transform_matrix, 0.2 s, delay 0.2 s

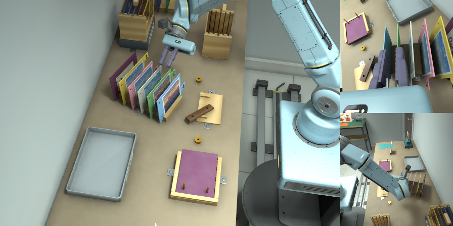R 599 -42 962, 25 89 -39, 96 -29 -5, 15. Camera 474 866 1859, 7 -62 -78, -99 -14 3
matrix: 0.153 0.957 0.246 0.599 0.365 -0.286 0.886 -0.042 0.918 -0.046 -0.393 0.962; gripper: 0.015

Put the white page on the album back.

matrix: 0.214 0.919 0.330 0.622 0.205 -0.373 0.905 -0.069 0.955 -0.126 -0.268 0.940
